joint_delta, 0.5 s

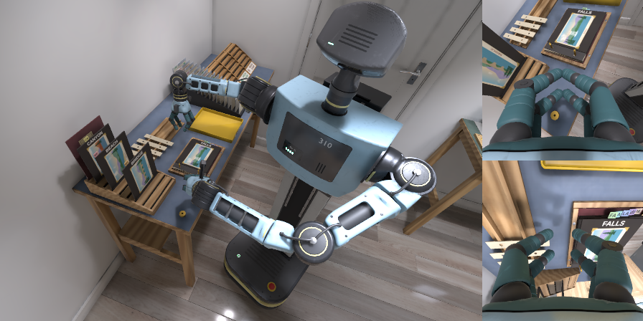R joints -54 29 72 97 -107 97 16, 98 -604 896, 15 18 -97, -42 90 10, 26, tips 19 -21 131, 19 21 131, -19 21 131, -19 -21 131. L joints 65 -12 -93 69 -77 47 -160, 292 -293 939, -35 -66 -66, -75 62 -23, 0, tips 19 6 130, 19 -8 130, -19 -6 130, -19 7 131. Torso joints 754. Base. Camera 638 140 1667, -56 -39 -73, -66 74 11

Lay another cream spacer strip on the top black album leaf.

R530647408417449463063501t500499500i500500500m500501500r500499500 L501501501502500501501500t500499500i500504499m500504498r500496498 T499 B500500500
